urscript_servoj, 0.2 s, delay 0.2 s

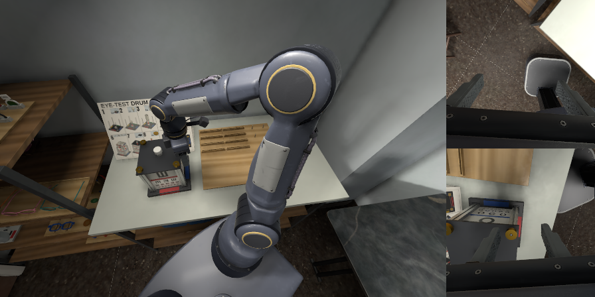R joints -35 12 -24 110 -17 63 131, 384 -182 1108, 1 0 -100, -93 37 -1, 61. L joints 5 9 -1 90 -20 79 -2, 423 332 1174, 0 0 -100, 0 -100 0, 110. Torso joints 594. Base. Head -42 52. Camera 28 -50 1600, 46 -41 -79, -67 -74 0
servoj([-0.6118, 0.2053, -0.4135, 1.9262, -0.2884, 1.1063, 2.2943]) # right
rq_move(114) # right
servoj([0.0786, 0.1646, -0.0210, 1.5695, -0.3500, 1.3845, -0.0377]) # left
rq_move(0) # left
set_torso([0.594])
set_base([0.000, 0.000, 0.0000])
set_head([-0.7365, 0.9069])

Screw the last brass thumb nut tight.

servoj([-0.6219, -0.1408, -0.4142, 2.0766, -0.4179, 1.2955, 2.3025]) # right
rq_move(0) # right
servoj([0.0784, 0.1660, -0.0209, 1.5682, -0.3505, 1.3840, -0.0372]) # left
